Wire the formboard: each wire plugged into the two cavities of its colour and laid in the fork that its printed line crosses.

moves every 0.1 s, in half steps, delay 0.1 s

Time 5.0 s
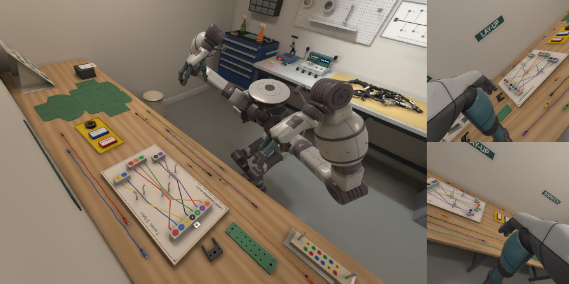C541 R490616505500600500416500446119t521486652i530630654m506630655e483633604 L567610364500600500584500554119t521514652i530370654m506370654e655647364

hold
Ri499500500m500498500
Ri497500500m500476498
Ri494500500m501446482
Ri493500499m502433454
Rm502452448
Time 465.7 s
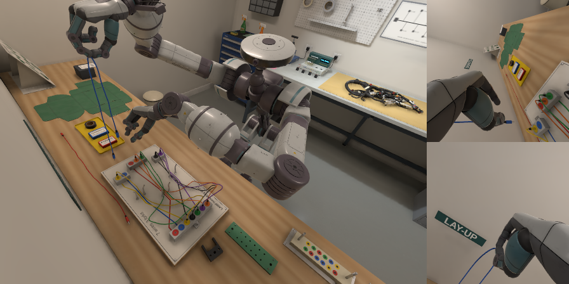C541 R425550383471591469439457433000t524550634i528565635m509556578e429576511 L433633399449575458573512433010t521463653i524420655m509446593e573615345

hold
hold
hold
hold
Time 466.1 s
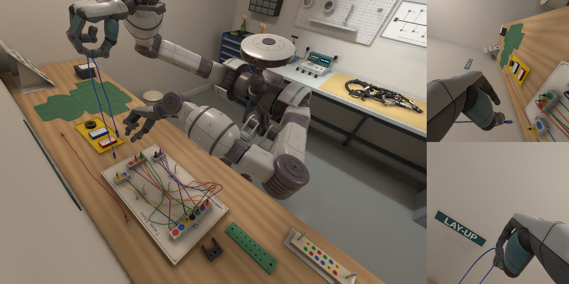C541 R425551383471591469439458433000t524550634i528565635m509556578e429576511 L433633399449575458573512433010t521463653i524420655m509446593e573615345

hold
hold
hold
hold
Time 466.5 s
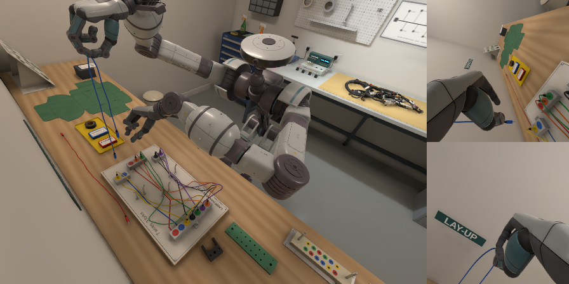C541 R425550383471591469439458433000t524550634i528565635m509556578e429576511 L433633399449575458573512433010t521463653i524420655m509446593e573615345

hold
L493510492
L481522481
L462544464
L449556450
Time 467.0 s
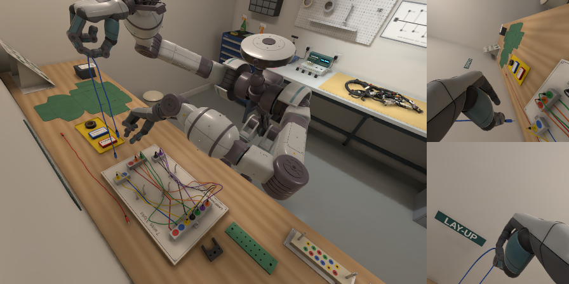C541 R425550384471590469439457433000t524550634i528565635m509556578e429576511 L430636397449575458573512433010t521463653i524420655m509446593e572618345

L449550450
L461534459e488512505
L476514473
L486502484
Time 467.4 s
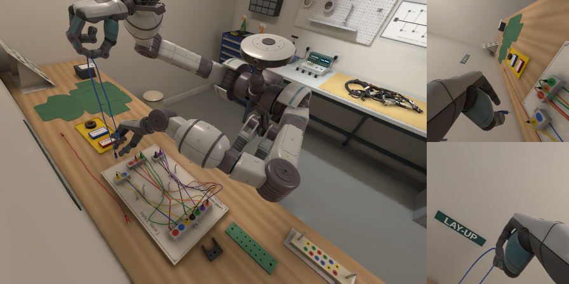C541 R424551383471591469439458433000t524550634i528565635m509556578e429576511 L421645387449575458573512433010t521463653i524420655m509446593e569621346

L491496491
L493500492t500498500i500504500
L494502494t500495500i500506500
hold
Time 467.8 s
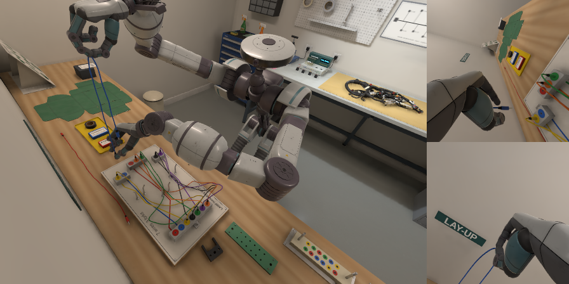C541 R425550383471591469439457433000t524550634i528565635m509556578e429576511 L419645385449575458573512433008t521462653i524422656m509446593e568621347

L498498499t500499500i500504499
Lt500495499i501507498m500500498
Lt500498500i501504500m499500500
Lt500496500i500503500
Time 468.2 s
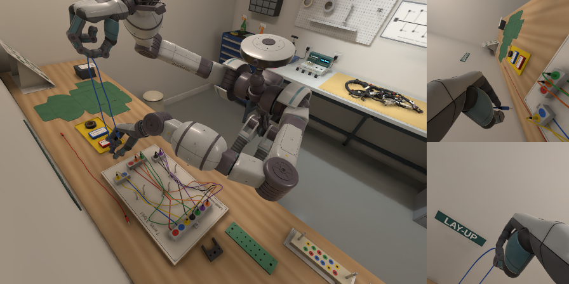C541 R425550383471591469439457433000t524550634i528565635m509556578e429576511 L419645385449575458573512433000t521457653i524429654m509446592e568621347

Lt500497501i500503501m500500501
Lt500496500i500505500
Lt500495500i501505500
Lt501496499i501504499
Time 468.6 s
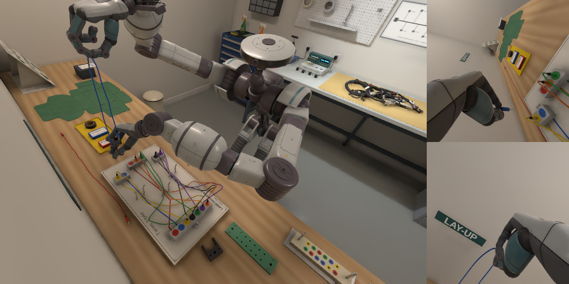C541 R425551383471591469439458433000t524550634i528565635m509556578e429576511 L419645385449575458573512433000t521455654i524432656m509446593e568621347

Lt501490497i502510497m500500497
Lt501484495i502516495m500501496
Lt501483495i502517494
Lm500500496
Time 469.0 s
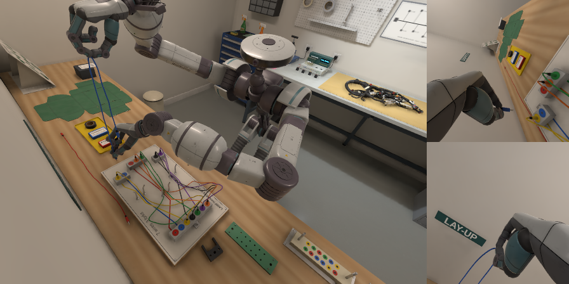C541 R425550383471591469439458433000t524550634i528565635m509556578e429576511 L419645385449575458573512433000t521453654i525433656m509446590e568621347

Lt502483495i503517494m500500496
Lt502483494m500500496
Lt503482494i503517494m500500496
Lm500500496
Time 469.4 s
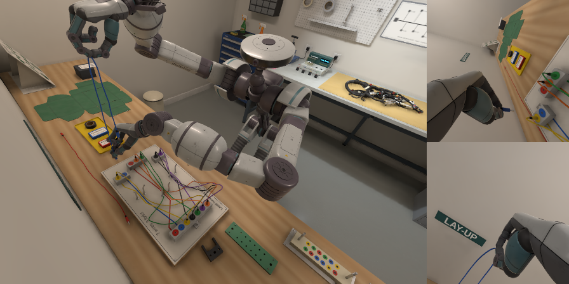C541 R425550383471591469439458433000t524550634i528565635m509556578e429576511 L419645385449575458573512433000t520453654i525434656m509446585e568621347

Lm500500496
Li503518493m500500497
Lt503484494i503517494
Lt502491497i502508497m500500503
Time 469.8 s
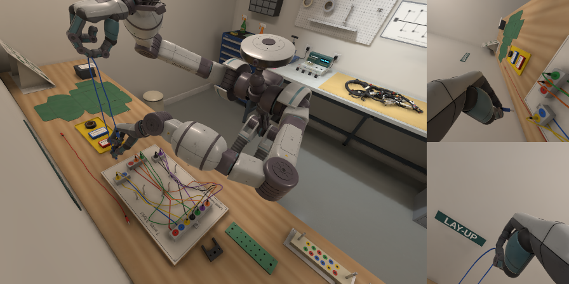C541 R425550383471591469439458433000t524550634i528565635m509556578e429576511 L419645385449575458573512433000t520453654i525434655m509446580e568621347

Lt501502499i499493500m500500508
Lt501507500i498489500
Lt501508500i498490499m500499508
Lm500499506
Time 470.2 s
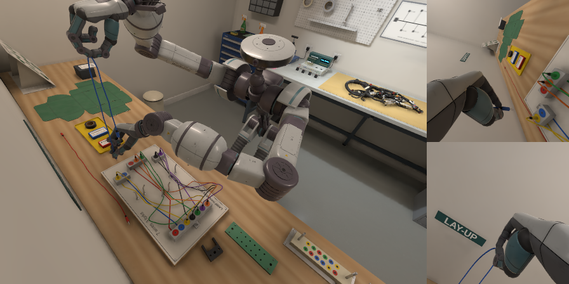C541 R425550383471591469439458433000t524550634i528565635m509556578e429576511 L419645385449575458573512433000t521456653i524427655m509446588e568621347

Li500498500m500500503
Lm500500502
Li500501500
hold
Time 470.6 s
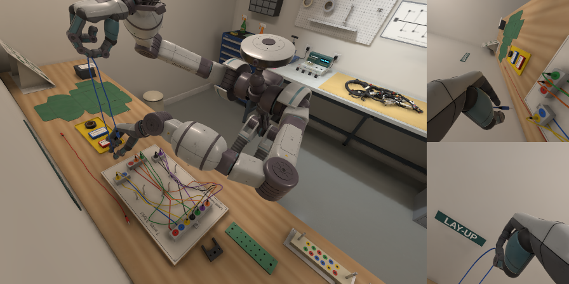C541 R425550383471591469439458433000t524550634i528565635m509556578e429576511 L419645385449575458573512433006t522461653i524423655m509446593e568621347

L498502499501500498500
L500502500504502497500
L500502500504502497500t500498500i500502500
L501502498504500497500
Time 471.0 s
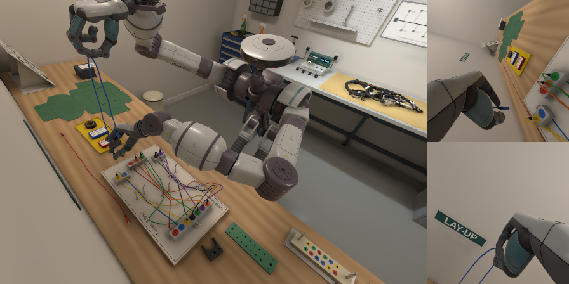C541 R425550383471591469439458433000t524550634i528565635m509556578e429576511 L419645385449576460573513433006t522461653i524424655m509446593e568621347

L500502500502500496500t500494499i501506499m500500498
Lt500499500i500501500m499500500
Lt500497499i500503499
Lt500502501i500498501m500500501
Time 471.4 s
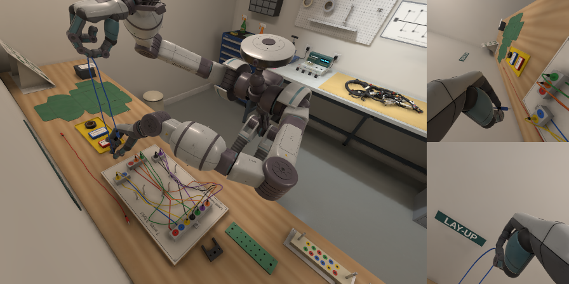C541 R425550383471591469439458433000t524550634i528565635m509556578e429576511 L419646385451577460573512433000t522457653i524427654m508446593e567621347

Lt500498501i500502501
Lt499497501i500503501
Lt500495500i501506500
Lt500494500i501507500
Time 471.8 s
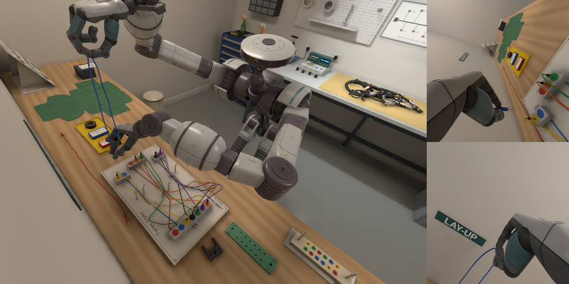C541 R425550383471591469439458433000t524550634i528565635m509556578e429576511 L419646385451577460573512433000t521455654i524430656m509446593e567621347

Lt500497499i500504499
Lt501492497i501508497m500500498
Lt501487495i502513495m500501496
Lt502484495i503516495
